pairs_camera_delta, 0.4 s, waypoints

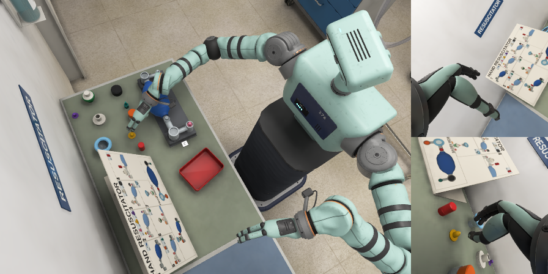R -275 -44 1161, -49 48 73, -42 60 -68, 25, tips 13 21 104, 20 58 105, 6 58 105. L 131 253 766, -44 53 73, 88 7 48, 81, tips 13 10 103, 20 -89 104, 6 -89 105. Base. Camera 1156, 8 -38 -92

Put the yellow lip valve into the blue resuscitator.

R: position x=-24 y=+21 z=+28 rotation rx=+4.0 ry=+24.6 rz=+3.5 grip=-1 thumb thumb_x=+0 thumb_y=+0 thumb_z=+0 index index_x=+0 index_y=+0 index_z=+0 middle middle_x=+0 middle_y=+0 middle_z=+0 | L: position x=+0 y=+0 z=+0 rotation rx=+0.1 ry=-0.1 rz=+0.0 thumb thumb_x=+0 thumb_y=+0 thumb_z=+0 index index_x=+0 index_y=+0 index_z=+0
